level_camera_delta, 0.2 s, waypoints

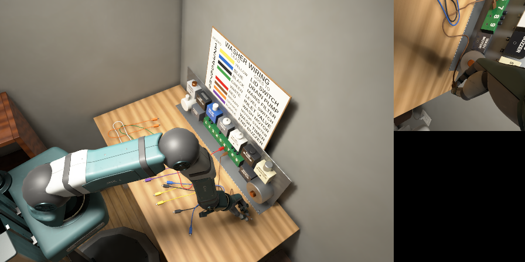R 269 1028 350, 66 57 -49, 39 30 87, 0, tips 15 36 124, 16 57 126, 7 45 64. Base. Camera 1134, 6 80 59, 100 -7 0

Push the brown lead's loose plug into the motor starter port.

R495461522477476504500t504525489i505474488m500500500 B500500500
